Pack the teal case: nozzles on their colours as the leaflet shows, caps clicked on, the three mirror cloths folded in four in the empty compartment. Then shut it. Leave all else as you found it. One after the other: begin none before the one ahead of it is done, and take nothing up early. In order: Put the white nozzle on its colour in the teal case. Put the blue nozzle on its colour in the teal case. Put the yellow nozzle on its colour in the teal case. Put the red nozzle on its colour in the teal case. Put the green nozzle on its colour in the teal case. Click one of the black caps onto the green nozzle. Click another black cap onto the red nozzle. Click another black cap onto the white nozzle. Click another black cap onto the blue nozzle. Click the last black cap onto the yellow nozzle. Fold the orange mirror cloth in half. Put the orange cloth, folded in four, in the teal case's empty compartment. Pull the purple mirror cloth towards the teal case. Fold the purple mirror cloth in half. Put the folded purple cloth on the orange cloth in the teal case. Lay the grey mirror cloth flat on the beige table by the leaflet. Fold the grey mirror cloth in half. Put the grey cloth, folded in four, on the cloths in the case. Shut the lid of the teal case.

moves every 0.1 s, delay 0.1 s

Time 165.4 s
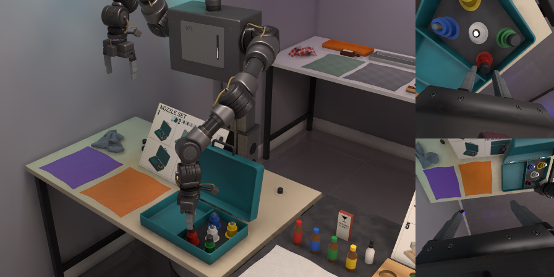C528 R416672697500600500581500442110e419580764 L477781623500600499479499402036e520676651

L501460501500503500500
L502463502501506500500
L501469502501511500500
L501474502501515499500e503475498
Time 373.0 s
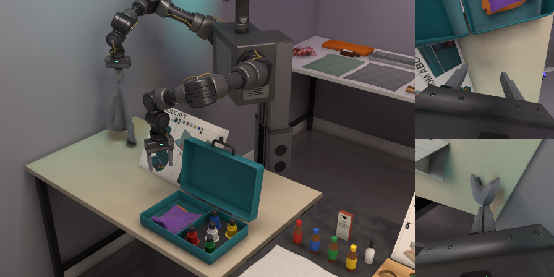C528 R392729825499600500400499510002e427645875 L445773703500600499407500463073e488677669

R516475498500484499500
R516475498500484500500
R517476498500484500500
R517476498500484500500
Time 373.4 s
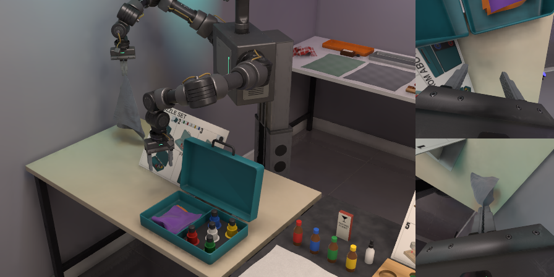C528 R399718824500600499401500485002e432637876 L445773703500600499407500463073e488677669

R515479498501486500500
R513482498501488499500
R509487499500491499500
R506490499500494500500
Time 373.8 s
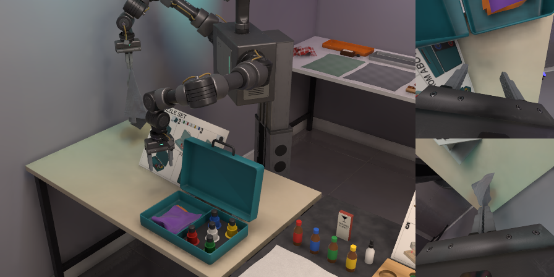C528 R406710823500600500406500466002e436630876 L445773703500600499407500463073e488677669

R503495500500497500500
hold
hold
hold
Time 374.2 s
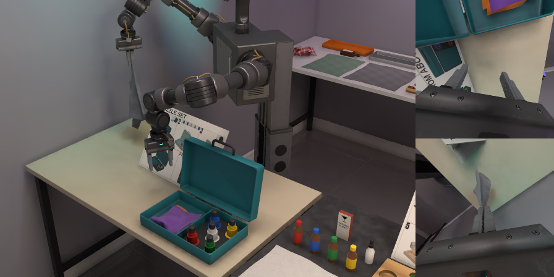C528 R407708822500600500407500463002e437628877 L445773703500600499407499463073e488677669

hold
hold
hold
hold
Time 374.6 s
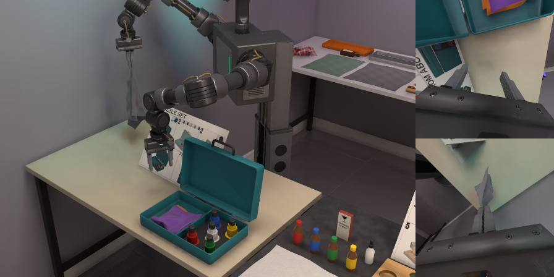C528 R407708822500600500407500463002e437628877 L445773703500600499407500463073e488677669

hold
hold
hold
hold
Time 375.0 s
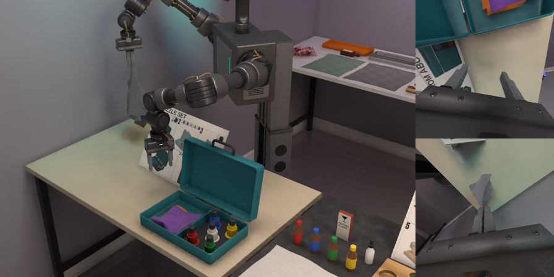C528 R407708822500600500407500463002e437628877 L445773703500600499407500463073e488677669

hold
hold
hold
hold
